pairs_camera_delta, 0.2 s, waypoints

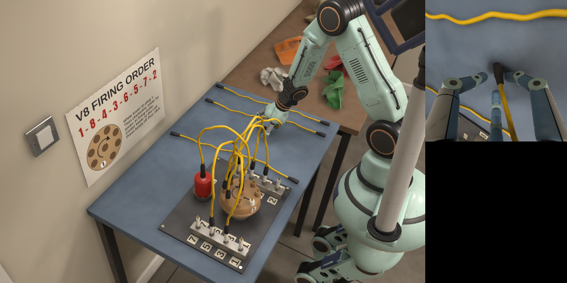R 207 -46 1592, -35 58 73, 67 70 -24, 36, tips 0 -26 146, 23 13 146, -22 13 147. Base. Camera 1904, 1 -73 -69

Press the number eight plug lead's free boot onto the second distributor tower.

position x=+6 y=-7 z=+7 rotation rx=-4.1 ry=+4.7 rz=+4.4 grip=+1 thumb thumb_x=+0 thumb_y=+0 thumb_z=+0 index index_x=+0 index_y=+0 index_z=+0 middle middle_x=-1 middle_y=+0 middle_z=-1 | base forward=+0 left=+0 turn_left=+0.0
